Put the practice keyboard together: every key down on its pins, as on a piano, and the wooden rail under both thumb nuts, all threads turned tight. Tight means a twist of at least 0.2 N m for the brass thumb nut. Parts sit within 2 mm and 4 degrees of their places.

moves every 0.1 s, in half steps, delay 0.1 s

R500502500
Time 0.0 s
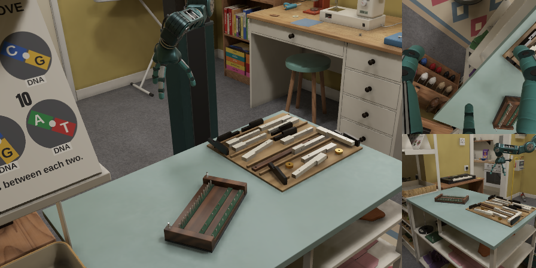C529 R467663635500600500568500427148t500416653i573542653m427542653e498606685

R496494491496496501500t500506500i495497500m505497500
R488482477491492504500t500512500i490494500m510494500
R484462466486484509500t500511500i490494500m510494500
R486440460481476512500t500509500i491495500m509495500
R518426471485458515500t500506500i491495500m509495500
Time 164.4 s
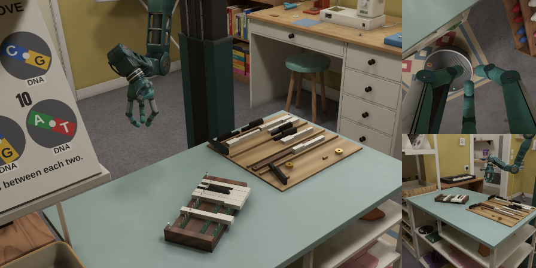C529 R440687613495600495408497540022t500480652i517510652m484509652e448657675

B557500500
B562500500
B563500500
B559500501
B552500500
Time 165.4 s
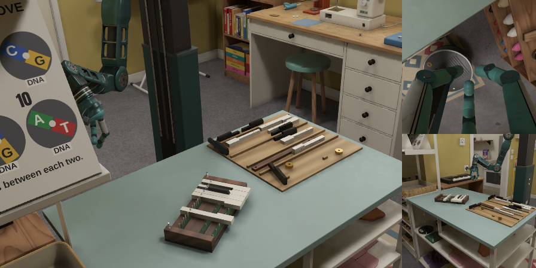C529 R404688582496600496408498540022t500480652i517510652m484509652e416657646

B500500504
B500500507
B501500509
B501500510
B501500511
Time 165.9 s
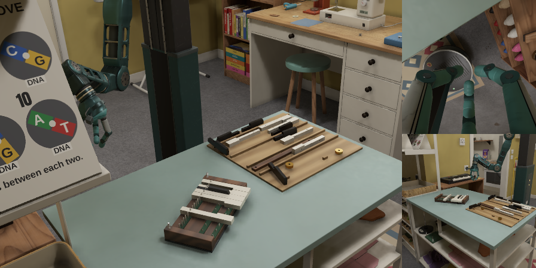C529 R407687581496600496407498538022t500480652i517510652m484509652e417657646

B501500513
B501500515
B501500516
B502500517
B502500517
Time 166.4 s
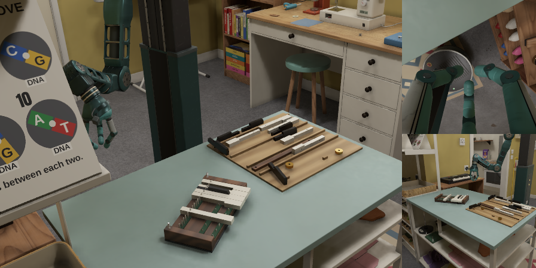C529 R412687580496600496406498533022t500480652i517510652m484509652e418657644

B502500518
B501500518
B502500519
B502500518
B502500518
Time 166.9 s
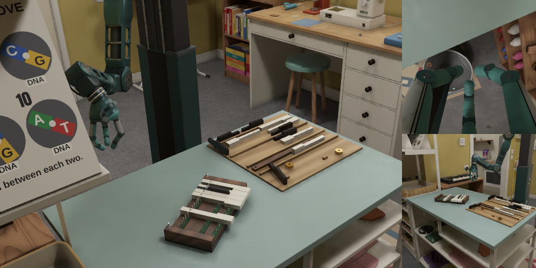C529 R418687577496600495404498527022t500480652i517510652m484509652e420657642

B501500518
B501500518
B501500517
B502500516
B502500515
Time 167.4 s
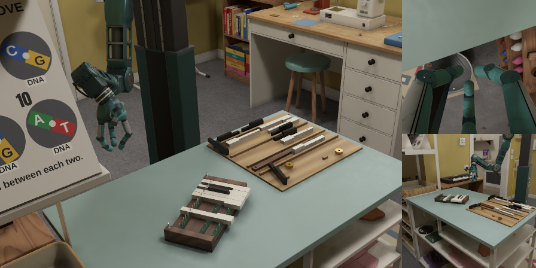C529 R424687576497600495402498521022t500480652i517510652m484509652e422657640

B501500514
B501500512
B501500510
B501500509
B500500507
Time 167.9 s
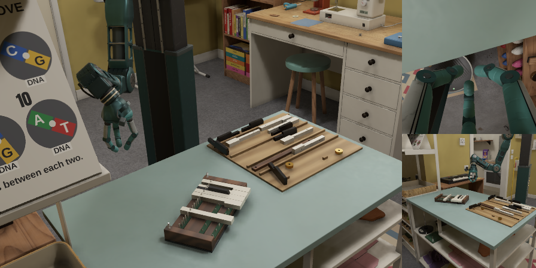C529 R428687574497600495401498517022t500480652i517510652m484509652e424657639

B500500505
B500500503
hold
hold
B500500501
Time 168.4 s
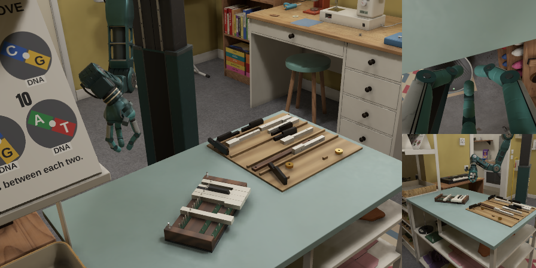C529 R430687574497600495401498515022t500480652i517510652m484509652e424657639

hold
B501500502
B501500503
B500500504
B500500504
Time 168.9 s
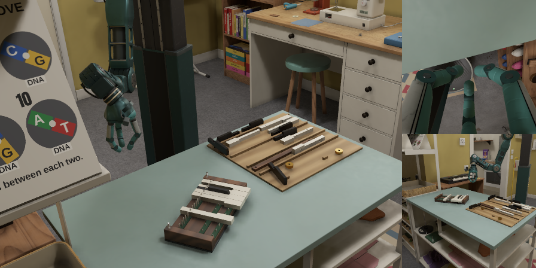C529 R430687574497600495401498514022t500480652i517510652m484509652e424657639

B500500504
B501500505
B501500506
B501500507
B500500507
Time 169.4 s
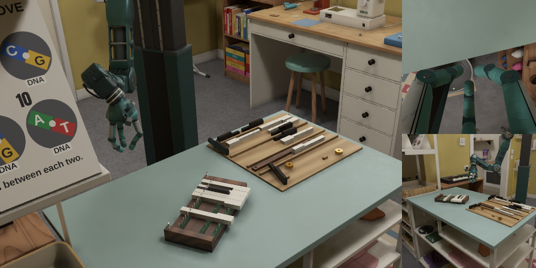C529 R432687574497600495401498513022t500480652i517510652m484509652e425657638

B500500507
B501500507
B501500508
B501500508
B500500509
